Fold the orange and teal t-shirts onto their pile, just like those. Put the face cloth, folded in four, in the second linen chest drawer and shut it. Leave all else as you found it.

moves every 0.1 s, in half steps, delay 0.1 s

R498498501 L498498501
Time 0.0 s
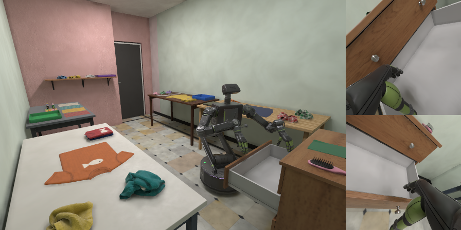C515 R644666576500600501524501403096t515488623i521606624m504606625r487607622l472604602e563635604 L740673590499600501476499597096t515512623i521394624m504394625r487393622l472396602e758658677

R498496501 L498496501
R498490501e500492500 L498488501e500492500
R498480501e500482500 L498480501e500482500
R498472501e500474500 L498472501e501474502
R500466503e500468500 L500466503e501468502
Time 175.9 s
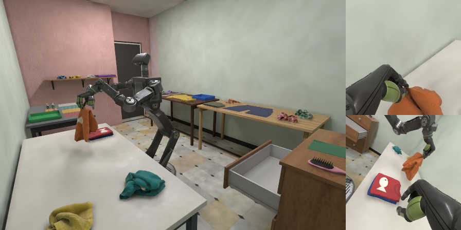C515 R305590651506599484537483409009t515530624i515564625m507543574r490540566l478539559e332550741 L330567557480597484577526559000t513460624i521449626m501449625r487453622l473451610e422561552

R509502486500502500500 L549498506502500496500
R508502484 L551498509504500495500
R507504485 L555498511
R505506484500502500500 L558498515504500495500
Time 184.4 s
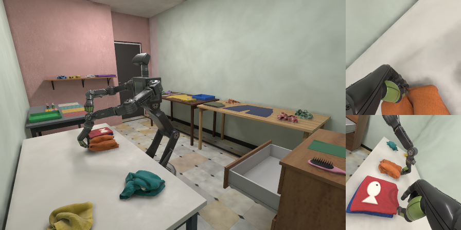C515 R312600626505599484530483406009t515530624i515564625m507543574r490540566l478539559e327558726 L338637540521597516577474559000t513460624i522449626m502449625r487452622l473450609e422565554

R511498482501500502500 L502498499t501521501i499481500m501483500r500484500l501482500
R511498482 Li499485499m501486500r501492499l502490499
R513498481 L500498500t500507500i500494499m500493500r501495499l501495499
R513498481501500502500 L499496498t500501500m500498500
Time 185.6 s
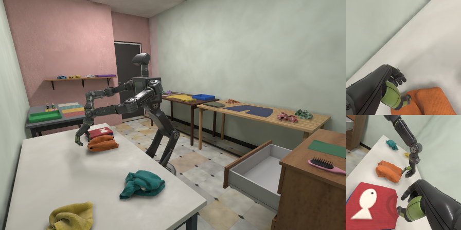C515 R319601613504599486530486406009t515530624i515564625m507543574r490540566l478539559e324560715 L336629538514599510582483554035t515478624i521429625m504428625r487428622l472426609e426562550

R515500477 L506468498494512509500
R516498474 L508468497496518508500
R516498474503500500500 L512470496498524507500e523486483
R517498475 L516468495499532506500e524484482
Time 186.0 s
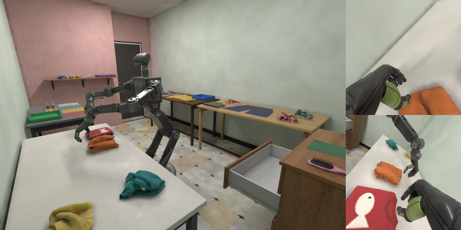C515 R322601608504599487530486405009t515530624i515564625m507543574r490540566l478539559e324560710 L336622537508600504588491547035t515478624i521429625m504428625r487428622l472426609e431560546

R515500477 L521470495500536507500e531488482
R515500477501500502500 L525468494500536507500
R517498475 L532470494499536506500
R515498477 L540472493501536504500
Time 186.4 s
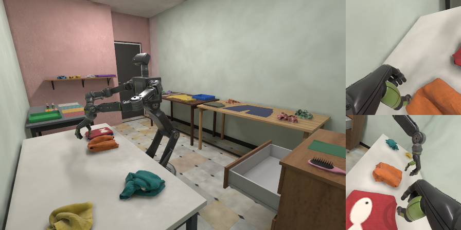C515 R325602602504599489530488405009t515530624i515564625m507543574r490540566l478539559e323560704 L340616536504600502597496523035t515478624i521429625m504428625r487428622l472426609e438557542

R515500477 L545474494502536506500
R513500478501500502500 L547474493502534506500
R515500479 L550476491501534504500
R513498481 L554478493501534504500
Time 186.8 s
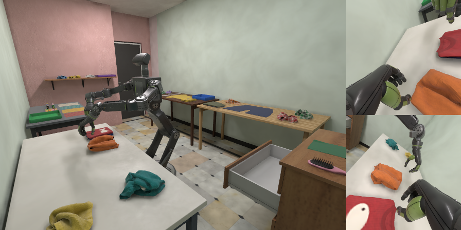C515 R328602597503599489530489405009t515530624i515564625m507543574r490540566l478539559e323561699 L349610534500600502600500497035t515478624i521429625m504428625r487428622l472426609e448556538

R513500481502500499500 L557480493499532506500
R511500482 L557482493499532506500
R513498483501500502500 L556484491501530504500
R511498485 L555484494501528504500
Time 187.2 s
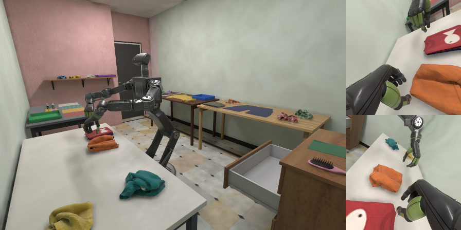C515 R330602592503599491530490405009t515530624i515564625m507543574r490540566l478539559e323561694 L360606532496600503596505473035t515478624i521429625m504428625r487428622l472426609e458556537

R509498486 L554486495500526503500
R509498486500500500500 L554490495500524503500
R508498487 L548490495500522503500
R507500490 L542492497500520503500
